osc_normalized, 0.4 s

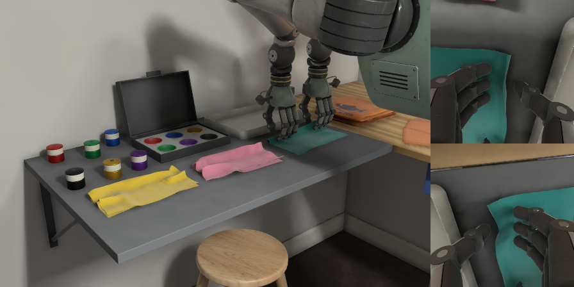R 506 -196 29, 0 0 -100, -100 1 0, 29, tips 0 -24 145, 23 22 146, 0 23 147, -23 22 147. L 505 -36 29, 0 0 -100, 100 -1 0, 29, tips 0 24 145, 23 -22 146, 0 -23 146, -23 -22 146. Base. Camera -402 887 479, 75 -56 -35, -60 -80 -1

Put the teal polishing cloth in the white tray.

[0.083, 0.006, 0.049, 0.000, 0.000, 0.000, 0.53, 0.000, 0.000, 0.000, 0.000, 0.000, 0.000, 0.000, 0.000, 0.000, 0.000, 0.000, 0.000, 0.088, -0.003, 0.051, 0.000, 0.000, 0.000, 0.53, 0.000, 0.000, 0.000, 0.000, 0.000, 0.000, 0.000, 0.000, 0.000, 0.000, 0.000, 0.000, 0.000, 0.000, 0.000]
